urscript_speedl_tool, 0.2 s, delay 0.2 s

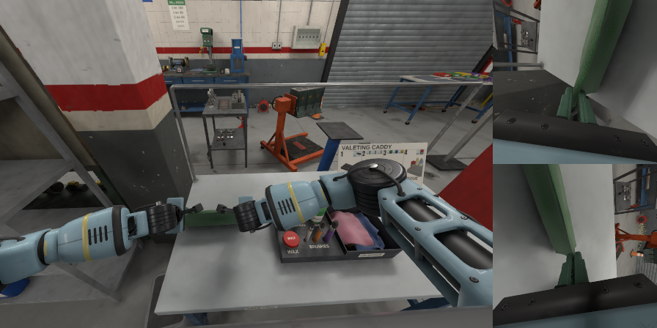R -4 554 403, -4 77 64, -5 -64 77, 3. L -241 548 393, -5 76 65, 5 65 -76, 12. Base. Camera 1455, 0 62 79, 100 0 0

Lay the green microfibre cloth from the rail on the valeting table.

speedl(in_tool([0.000, -0.112, 0.006, 0.00, 0.00, 0.00]), a=5) # right
rq_move(247) # right
speedl(in_tool([0.003, 0.114, 0.005, 0.00, 0.00, 0.00]), a=5) # left
rq_move(236) # left
set_base([0.000, 0.000, 0.00])
